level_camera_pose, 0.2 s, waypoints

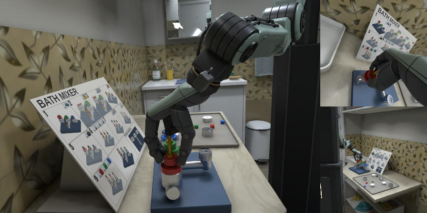R 8 216 448, 0 100 0, -84 0 55, 29, tips 19 31 148, 31 80 150, 8 80 150, -13 52 68. Base. Camera 337, -2 23 97, 100 7 0
R502554362500600500416500555029t500500500i500500500m500500500r500500500 B500500500

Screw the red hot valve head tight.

R502554362500600500409500541036t500497500i500503500m501503500
